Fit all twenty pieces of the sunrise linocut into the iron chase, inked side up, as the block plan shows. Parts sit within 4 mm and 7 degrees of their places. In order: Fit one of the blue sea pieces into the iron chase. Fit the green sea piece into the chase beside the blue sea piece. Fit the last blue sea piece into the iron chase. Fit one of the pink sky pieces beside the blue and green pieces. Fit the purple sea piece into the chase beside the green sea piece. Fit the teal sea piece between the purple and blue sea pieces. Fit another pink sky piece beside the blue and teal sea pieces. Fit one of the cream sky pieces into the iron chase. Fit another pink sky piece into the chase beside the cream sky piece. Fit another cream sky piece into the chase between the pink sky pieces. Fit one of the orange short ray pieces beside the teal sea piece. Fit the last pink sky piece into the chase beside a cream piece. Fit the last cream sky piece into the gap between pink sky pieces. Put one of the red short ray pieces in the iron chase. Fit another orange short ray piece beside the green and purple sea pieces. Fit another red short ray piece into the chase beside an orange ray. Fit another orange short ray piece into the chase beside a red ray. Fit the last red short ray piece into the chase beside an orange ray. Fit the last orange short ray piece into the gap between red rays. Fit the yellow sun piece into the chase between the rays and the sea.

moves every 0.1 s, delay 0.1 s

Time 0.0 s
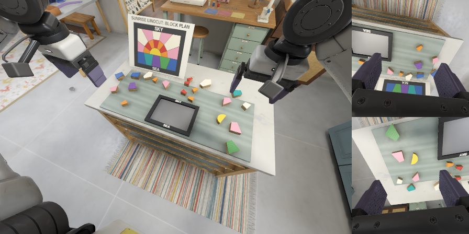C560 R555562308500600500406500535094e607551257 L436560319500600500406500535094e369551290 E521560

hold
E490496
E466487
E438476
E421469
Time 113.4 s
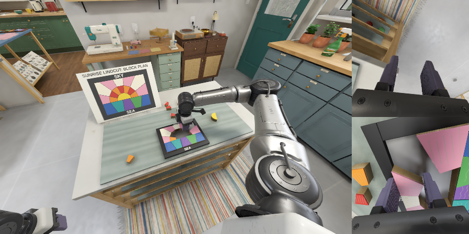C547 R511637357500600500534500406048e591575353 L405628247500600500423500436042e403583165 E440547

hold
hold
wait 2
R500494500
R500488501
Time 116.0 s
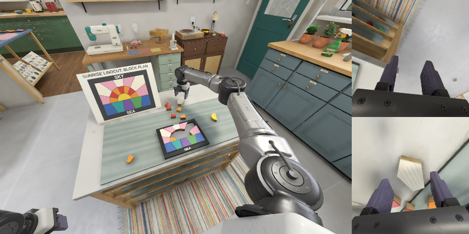C547 R509633423500600500588500452066e561578360 L405629247500600500423500436042e403583165 E440547

R500500500500500500500
hold
R500501500
R499504500
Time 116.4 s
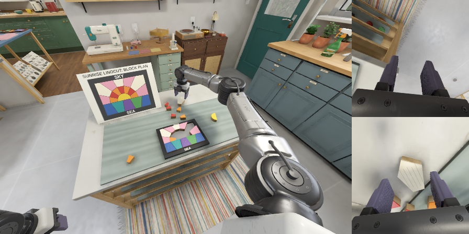C547 R509633423500600500588500452066e560578360 L405629247500600500423500436042e403583165 E440547

R499508500
R499511499
R500512499
R500512500
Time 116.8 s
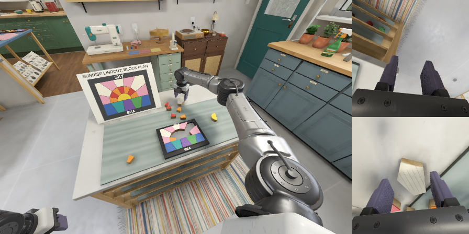C547 R509637423500600500588500452066e560579360 L405629247500600500423500436042e403583165 E440547

R500510501
R500507500
R500504500
hold
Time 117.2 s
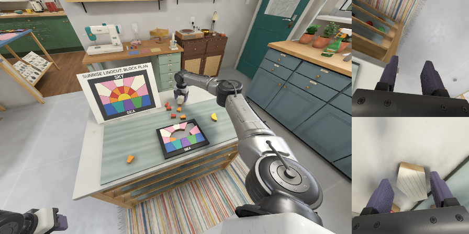C547 R509641423500600500588500452066e559581360 L405629247500600500423500436042e403583165 E440547

hold
R500500500500500500480
hold
hold
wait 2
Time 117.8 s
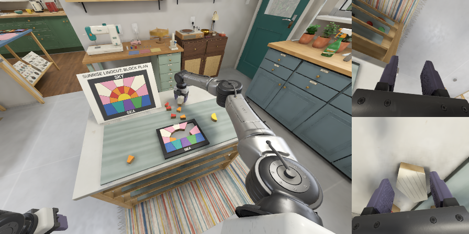C547 R509641423500600500588500452060e559581360 L405629247500600500423500436042e403583165 E440547

hold
R500499500
R500494500500500500493
R500489500500500500504
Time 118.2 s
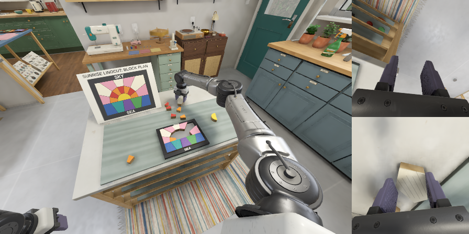C547 R509641423500600500588500452051e559581360 L405629247500600500423500436042e403583165 E440547

R500483501
R500480501
R500483500
R500489499
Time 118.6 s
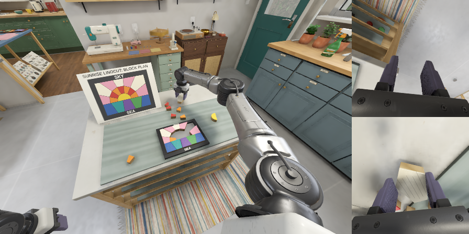C547 R509634423500600500588500452051e560579360 L405629247500600500423500436042e403583165 E440547

hold
R500499500
hold
hold
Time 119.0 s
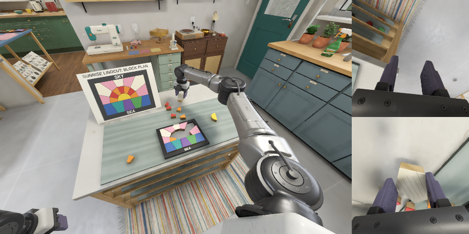C547 R509632423500600500588500452051e560578360 L405629247500600500423500436042e403583165 E440547

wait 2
R501492494500501500500e508493500
R503485487500502500500
R505484478500504500500
R507488471499504500500
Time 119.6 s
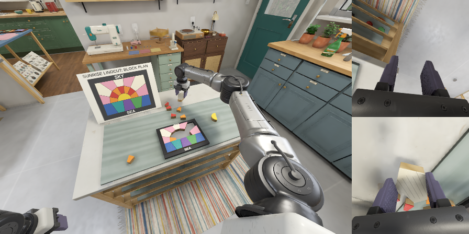C547 R509628421500600501587500451051e564576360 L405629247500600500423500436042e403583165 E440547

R508493463499504500500
R509496457499505500500
R510499454499505500500
R510500454499505500500
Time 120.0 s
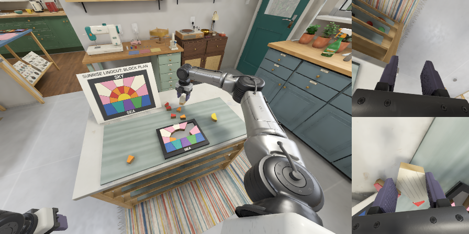C547 R512625406500600501584500445051e578574357 L405629247500600500423500436042e403583165 E440547

R510500454499504500500
R510500454500504500500
R510502454500505500500
R510503455499505500500
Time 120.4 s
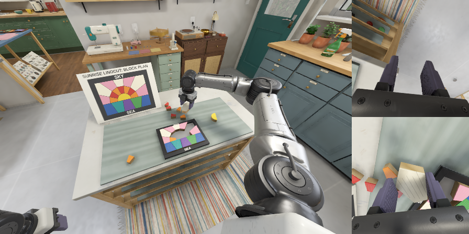C547 R517625386500600501580500440051e591574353 L405629247500600500423500436042e403583165 E440547

R509504459499505500500
R508504464499504500500
R506505471499504500500
R505504478499505500500
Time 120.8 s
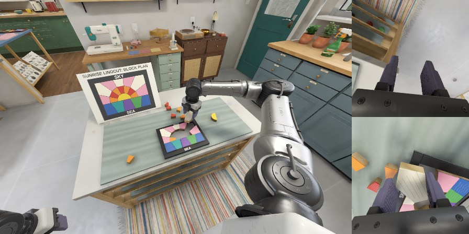C547 R521626368500600501575500434051e600573349 L405629247500600500423500436042e403583165 E440547

R503504486500504500500
R502504492500503500500
R501503496
hold
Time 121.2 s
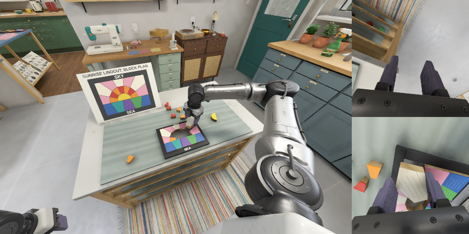C547 R522628362500600501571500430051e602573348 L405629247500600500423500436042e403583165 E440547

hold
hold
R499503500
R499506500
R499508500
